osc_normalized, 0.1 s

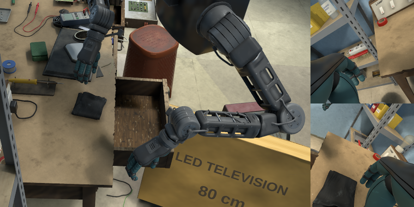R 344 -92 837, 7 6 -100, 76 65 9, 61, tips 15 9 125, 21 85 125, 4 85 126, -13 85 122. L 349 360 827, 0 1 -100, -100 7 0, 55, tips 15 -12 124, 21 -82 126, 4 -82 125, -13 -82 121. Base. Camera 797 975 1870, -42 -57 -70, -87 48 13

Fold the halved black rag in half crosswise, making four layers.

[-0.028, 0.039, -0.047, -0.009, 0.007, 0.053, -0.14, 0.000, 0.032, 0.000, 0.000, -0.038, -0.004, 0.000, -0.039, 0.000, 0.000, -0.039, 0.000, 0.000, 0.000, 0.000, 0.000, 0.000, 0.000, -0.15, 0.000, 0.000, 0.000, 0.000, 0.000, 0.000, 0.000, 0.000, 0.000, 0.000, 0.000, 0.000, 0.000, 0.000, 0.000]
